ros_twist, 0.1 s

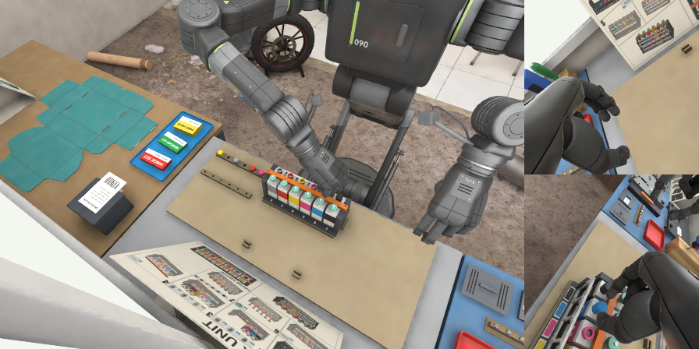R 406 43 139, 0 0 -100, 0 100 0, 10, tips 15 29 124, 15 65 125, 7 44 70, -10 41 61, -22 40 55. L 421 258 203, 0 0 -100, -100 1 0, 40, tips 15 -19 124, 24 -74 125, 6 -74 125, -10 -41 66, -22 -39 59. Base. Camera 787 156 772, -44 -35 -83, -53 84 -8

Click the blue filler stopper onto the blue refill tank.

right_twist: {linear: {x: 0.001, y: 0.001, z: 0.003}, angular: {x: 0.00, y: 0.00, z: 0.00}}
right_gripper: {position: 0.006}
right_thumb: {thumb_x: -0.002, thumb_y: 0.033, thumb_z: 0.000}
right_index: {index_x: 0.002, index_y: -0.022, index_z: 0.001}
right_middle: {middle_x: 0.000, middle_y: -0.005, middle_z: 0.018}
right_ring: {ring_x: 0.000, ring_y: -0.005, ring_z: 0.017}
right_little: {little_x: 0.005, little_y: -0.005, little_z: 0.011}
left_twist: {linear: {x: 0.000, y: 0.000, z: 0.000}, angular: {x: 0.00, y: 0.00, z: 0.00}}
left_gripper: {position: 0.040}
left_thumb: {thumb_x: 0.000, thumb_y: 0.000, thumb_z: 0.000}
left_index: {index_x: 0.000, index_y: 0.000, index_z: 0.000}
left_middle: {middle_x: 0.000, middle_y: 0.000, middle_z: 0.000}
left_ring: {ring_x: 0.000, ring_y: 0.000, ring_z: 0.000}
left_little: {little_x: 0.000, little_y: 0.000, little_z: 0.000}
cmd_vel: {linear: {x: 0.000, y: 0.000}, angular: {z: 0.00}}
